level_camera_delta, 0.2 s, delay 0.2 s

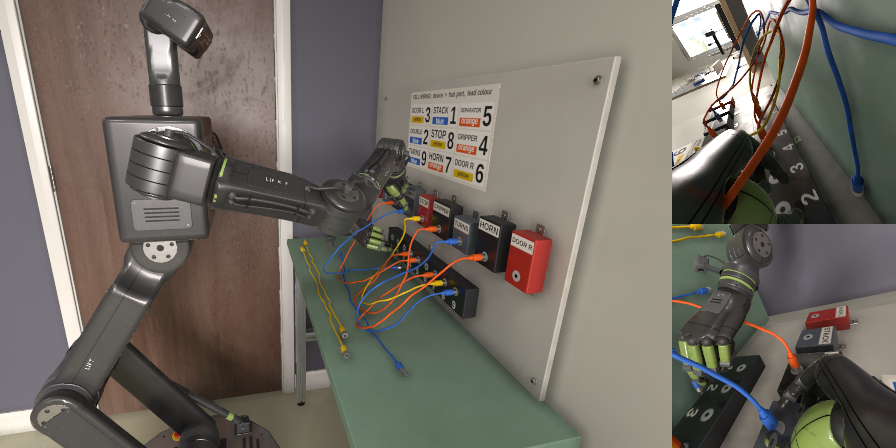R 204 262 1072, 53 84 15, -26 0 96, 11, tips 15 28 124, 16 65 125, 6 43 74, -10 41 66, -21 39 60. L 177 411 1128, 95 32 1, -1 0 100, 15, tips 15 -26 124, 15 -68 126, 6 -44 74, -10 -40 66, -21 -39 60. Base. Camera 497, 1 29 96, 100 -2 0

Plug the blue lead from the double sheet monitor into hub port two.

R501503499499500501499t500499500i500500500m500500500r500500500l499500500 L501503501499499504498t501498500i500503500m500500500r500500500l500500499 B500500500
